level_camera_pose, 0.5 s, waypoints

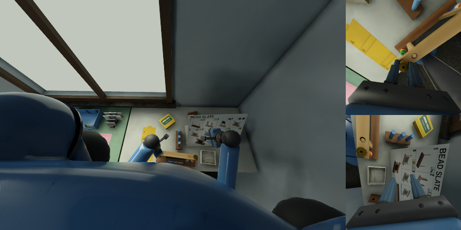R 219 685 239, -13 92 36, -21 -38 90, 38. L -102 780 170, 0 100 0, 54 0 -84, 25. Base. Camera 966, 0 86 50, 100 0 0
R555671310487592536479462590038 L474695293500600500554500416025 B500500500

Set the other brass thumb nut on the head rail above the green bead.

R551673307487594530426471560038 L474696293500600500554500416017
